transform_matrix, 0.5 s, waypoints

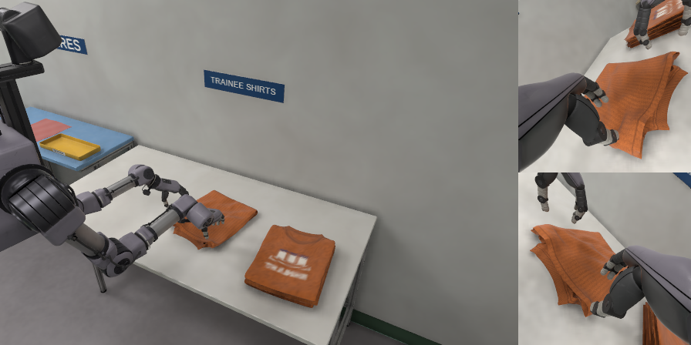R 601 -116 900, 14 8 -99, 84 52 16, 56, tips 15 12 124, 24 82 126, 5 82 125, -14 82 122, -35 82 110. L 621 111 902, 13 -8 -99, -84 52 -15, 56, tips 15 -11 124, 24 -82 125, 5 -82 125, -14 -83 122, -35 -82 110. Base. Camera -159 -996 1900, 65 54 -53, 64 -77 2
right matrix: -0.523 0.841 0.136 0.601 0.852 0.516 0.082 -0.116 -0.001 0.159 -0.987 0.900; gripper: 0.056; thumb: 0.015 0.012 0.124; index: 0.024 0.082 0.126; middle: 0.005 0.082 0.125; ring: -0.014 0.082 0.122; little: -0.035 0.082 0.110
left matrix: -0.525 -0.841 0.129 0.621 -0.851 0.518 -0.080 0.111 0.001 -0.152 -0.988 0.902; gripper: 0.056; thumb: 0.015 -0.011 0.124; index: 0.024 -0.082 0.125; middle: 0.005 -0.082 0.125; ring: -0.014 -0.083 0.122; little: -0.035 -0.082 0.110
base: 0.000 0.000 0.000

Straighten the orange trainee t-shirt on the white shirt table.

right matrix: -0.589 0.775 0.228 0.598 0.808 0.563 0.174 -0.124 0.006 0.286 -0.958 0.886; gripper: 0.050; thumb: 0.015 0.017 0.124; index: 0.024 0.081 0.126; middle: 0.005 0.081 0.125; ring: -0.014 0.081 0.122; little: -0.035 0.080 0.110
left matrix: -0.584 -0.779 0.230 0.601 -0.812 0.559 -0.169 0.120 0.003 -0.285 -0.958 0.887; gripper: 0.052; thumb: 0.015 -0.012 0.124; middle: 0.005 -0.082 0.126; ring: -0.014 -0.081 0.122; little: -0.035 -0.080 0.110
